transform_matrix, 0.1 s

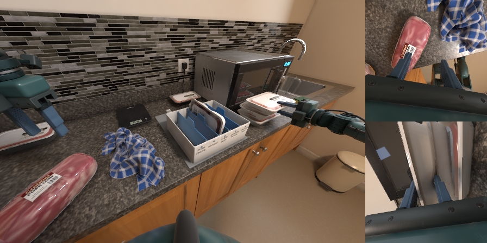R 653 -463 1023, 88 45 -18, -14 -10 -98, 33. L 329 327 1136, 1 0 -100, 0 -100 0, 59. Base. Head 1 37. Camera 118 1 1324, 80 2 -60, 2 -100 0
right matrix: 0.461 -0.144 0.875 0.653 -0.887 -0.104 0.450 -0.463 0.026 -0.984 -0.175 1.023; gripper: 0.033
left matrix: 1.000 -0.003 0.008 0.329 -0.003 -1.000 -0.004 0.327 0.008 0.004 -1.000 1.136; gripper: 0.059
base: 0.000 0.000 0.000
head: 0.023 0.638

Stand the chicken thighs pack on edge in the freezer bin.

right matrix: 0.461 -0.135 0.877 0.651 -0.887 -0.101 0.451 -0.464 0.028 -0.986 -0.166 1.029; gripper: 0.027
left matrix: 1.000 -0.003 0.009 0.328 -0.003 -1.000 -0.005 0.328 0.009 0.004 -1.000 1.136
head: 0.022 0.636
